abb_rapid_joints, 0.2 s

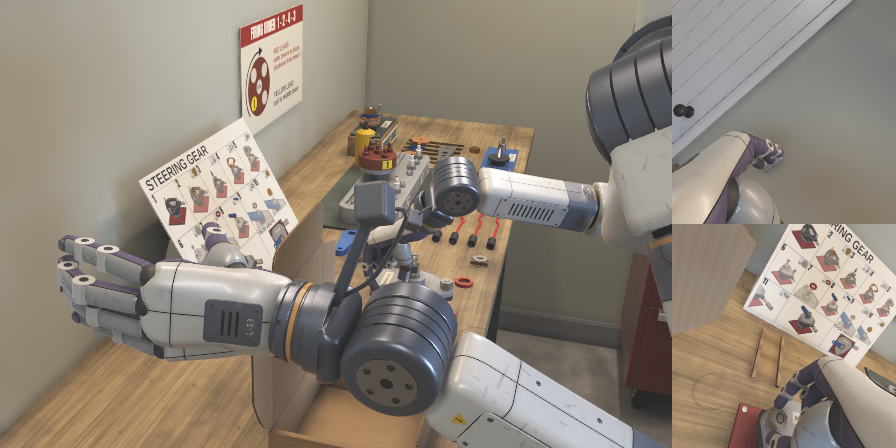R joints 9 26 -30 107 5 -71 39, 504 -182 108, 0 0 -100, 100 -4 0, 12, tips 14 27 124, 20 65 125, 6 43 64, -9 41 57, -22 41 52. L joints -33 18 49 135 54 -24 75, 399 466 458, 91 -40 3, -40 -91 -9, 96, tips 15 12 123, 21 -106 124, 4 -106 125, -13 -107 122, -28 -104 102. Torso joints 927. Base. Camera -19 886 725, 46 -79 -39, -86 -51 2
T_ROB_R: MoveAbsJ [8.8,26.3,-30.4,107.1,4.9,-70.9,38.8], vmax, fine, tool0;
T_ROB_R: g_MoveTo 12.4;
T_ROB_R: Set_thumb [14.0,26.9,124.1];
T_ROB_R: Set_index [20.4,65.2,125.4];
T_ROB_R: Set_middle [6.2,43.5,64.0];
T_ROB_R: Set_ring [-9.4,40.9,56.9];
T_ROB_R: Set_little [-22.1,40.5,52.4];
T_ROB_L: MoveAbsJ [-32.7,18.4,49.3,135.5,54.3,-23.8,75.2], vmax, fine, tool0;
T_ROB_L: g_MoveTo 96.0;
T_ROB_L: Set_thumb [15.0,12.0,123.1];
T_ROB_L: Set_index [21.1,-105.6,124.2];
T_ROB_L: Set_middle [4.0,-106.2,125.3];
T_ROB_L: Set_ring [-12.6,-106.9,121.5];
T_ROB_L: Set_little [-28.2,-104.4,102.2];
Set_torso [927.4];
Set_base [0.0,0.0,0.0];

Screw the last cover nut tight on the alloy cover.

T_ROB_R: MoveAbsJ [14.1,37.2,-35.7,104.4,30.0,-56.8,13.7], vmax, fine, tool0;
T_ROB_R: g_MoveTo 13.4;
T_ROB_R: Set_thumb [15.0,26.2,124.1];
T_ROB_R: Set_index [17.7,66.4,125.4];
T_ROB_R: Set_middle [6.2,43.5,70.3];
T_ROB_R: Set_ring [-9.9,40.9,61.6];
T_ROB_R: Set_little [-21.1,39.6,55.4];
T_ROB_L: MoveAbsJ [-32.7,18.5,49.4,135.3,54.4,-23.7,75.2], vmax, fine, tool0;
Set_base [-0.3,0.0,0.0];
